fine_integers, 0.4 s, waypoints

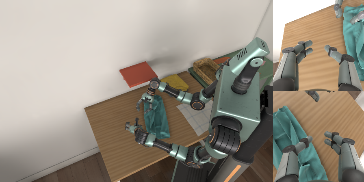R 564 -85 117, 23 47 -85, 97 -2 26, 32, tips 0 -25 146, 12 24 146, -12 24 147. L 586 55 116, 54 -59 -60, -83 -50 -26, 32, tips 0 25 146, 12 -24 147, -12 -24 147. Base. Camera 239 745 1297, 27 -62 -74, -93 -37 -3
56401,-8481,11699,-19832,-20831,-7795,3152,0,-2481,14573,1151,2374,14647,-1152,2388,14668,58593,5541,11625,22044,-14350,12749,3202,0,2512,14578,1151,-2415,14685,-1152,-2384,14686,0,0,0

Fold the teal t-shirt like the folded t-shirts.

56395,-8669,11687,-19835,-20830,-7792,3168,0,-2510,14580,1152,2364,14653,-1151,2430,14684,58574,5461,11637,22042,-14349,12747,3241,0,2510,14583,1151,-2401,14716,-1152,-2367,14716,490,2127,-661
